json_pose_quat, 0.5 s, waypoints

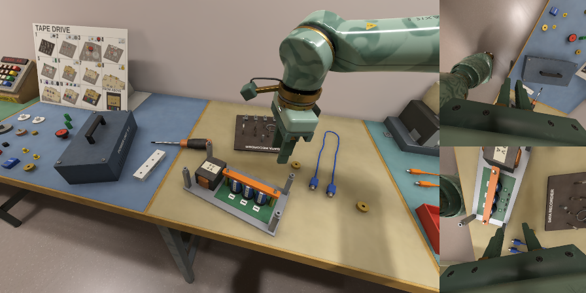R 505 -134 961, 0 1 -100, 100 2 0, 40. L 440 361 1123, 0 0 -100, 100 0 0, 12. Base. Head 0 43. Camera 205 0 1254, 73 0 -68, 0 -100 0
{"right": {"position": [0.505, -0.134, 0.961], "rotation": [0.005, -0.699, -0.715, -0.002], "gripper": 0.040}, "left": {"position": [0.440, 0.361, 1.123], "rotation": [0.003, -0.708, -0.706, 0.000], "gripper": 0.012}, "base": [0.000, 0.000, 0.000], "head": [0.001, 0.752]}

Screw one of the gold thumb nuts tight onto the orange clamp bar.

{"right": {"position": [0.557, -0.213, 0.925], "rotation": [0.000, -0.426, -0.905, -0.004]}, "left": {"position": [0.440, 0.361, 1.124]}}
